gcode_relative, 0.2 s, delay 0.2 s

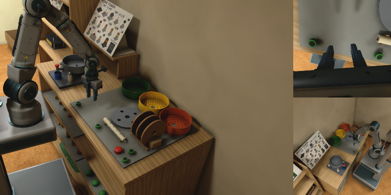R 398 21 110, 0 1 -100, 45 -89 -1, 36. Camera 21 -1099 942, 45 69 -57, 87 -48 11

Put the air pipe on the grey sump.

G91 G1 X10.6 Y-45.2 Z-6.2 A-0.2 B-0.1 C13.2 S36.3
